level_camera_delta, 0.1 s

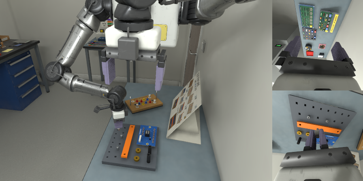R -89 621 738, -1 100 0, -23 0 97, 13. L -4 172 351, 0 100 0, 97 0 -24, 94. Base. Camera 779, 0 50 87, 100 0 0

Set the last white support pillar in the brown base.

R510499555500500500492 L500500500 B500500500
